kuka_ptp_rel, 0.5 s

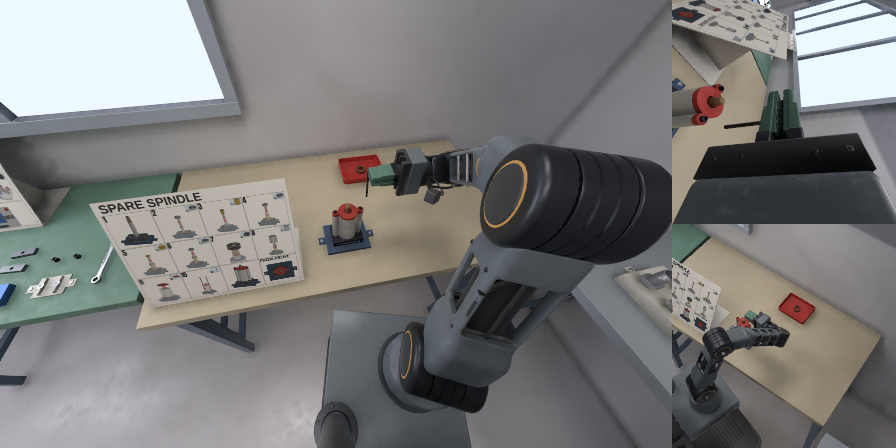R joints 10 14 116 74 104 -40, 410 119 278, -19 98 -6, 2 6 100, 4. Torso joints 465. Base. Head 5 54. Camera 12 173 633, 58 5 -81, 9 -100 0

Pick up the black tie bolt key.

PTP_REL {A1 -0.69, A2 2.50, A3 3.82, A4 0.86, A5 -0.08, A6 -7.05}
GRIP(0.0)
